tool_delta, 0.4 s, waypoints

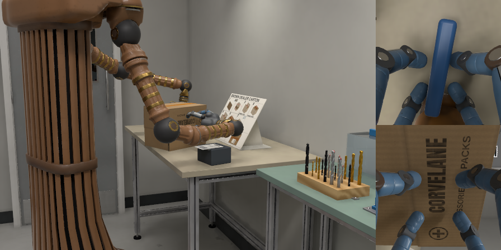R 28 323 2099, -70 0 71, 50 -71 50, 70, tips 0 -45 179, 44 0 179, 0 45 179, -44 0 179. L -55 433 2487, -14 97 -18, -99 -14 0, 48, tips 0 34 178, 34 0 179, 0 -34 179, -33 0 178. Base. Camera 467, 0 16 99, 100 0 0

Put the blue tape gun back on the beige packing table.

R500500500500500500501t500500500i500500500m500500500r499500500 L528519457513513503527t500514501i511500500m500488500r488500501 B500500500
